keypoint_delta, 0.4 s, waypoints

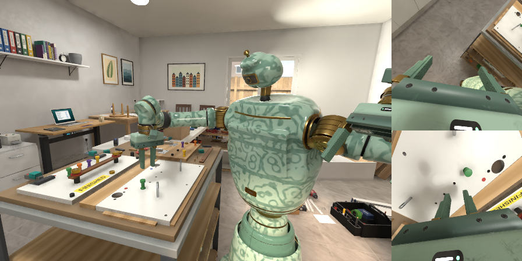R -176 269 679, -3 100 0, -76 -2 -64, 30. L 294 122 323, -57 81 -15, -24 1 97, 110. Base. Camera 376, 0 20 98, 100 -2 0

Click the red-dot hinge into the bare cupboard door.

R510506653497500507510502495 L500500500499500500499500500 B500500500
